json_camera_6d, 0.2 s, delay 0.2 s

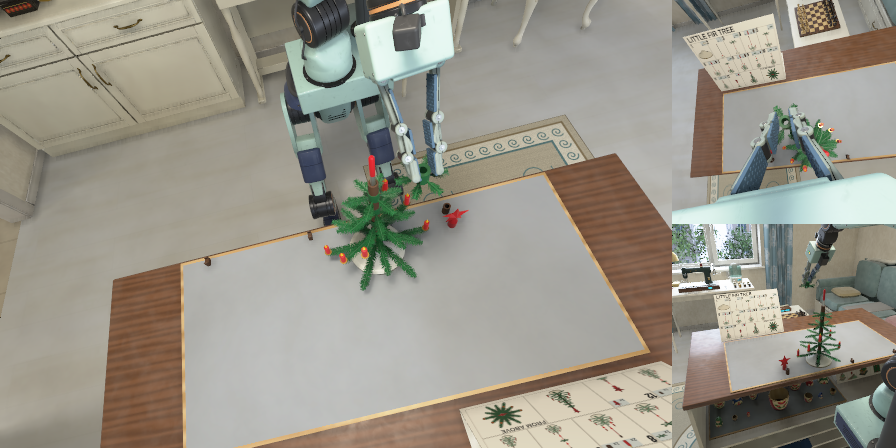R 119 -85 481, 27 83 48, -95 32 -2, 19. Camera 849, -13 -43 -90
{"arm": {"position": [0.119, -0.085, 0.481], "rotation": [0.174, 0.450, -0.876, -0.946, 0.324, -0.021], "gripper": 0.019}}

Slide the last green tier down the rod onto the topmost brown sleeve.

{"arm": {"position": [0.087, -0.108, 0.474], "rotation": [0.401, 0.340, -0.851, -0.811, 0.563, -0.157], "gripper": 0.000}}
